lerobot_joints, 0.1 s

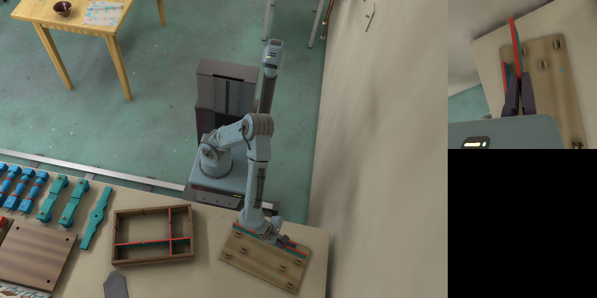R joints -65 27 -44 117 -76 -58 -102, 455 352 120, 15 69 -70, 98 -21 0, 5. Torso joints 398. Base. Camera 966 218 1554, -52 -10 -85, -22 98 1
{"j1.pos": -64.6, "j2.pos": 27.1, "j3.pos": -43.7, "j4.pos": 117.3, "j5.pos": -75.8, "j6.pos": -58.4, "j7.pos": -101.7, "grip.pos": 7, "t1.pos": 398.0, "forward.pos": 0.0, "left.pos": 0.0, "turn_left.pos": 0.0}

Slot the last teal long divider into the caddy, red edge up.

{"j1.pos": -62.3, "j2.pos": 25.5, "j3.pos": -44.1, "j4.pos": 118.4, "j5.pos": -77.9, "j6.pos": -61.2, "j7.pos": -102.5, "grip.pos": 0, "t1.pos": 398.0, "forward.pos": 0.0, "left.pos": -0.1, "turn_left.pos": 0.0}
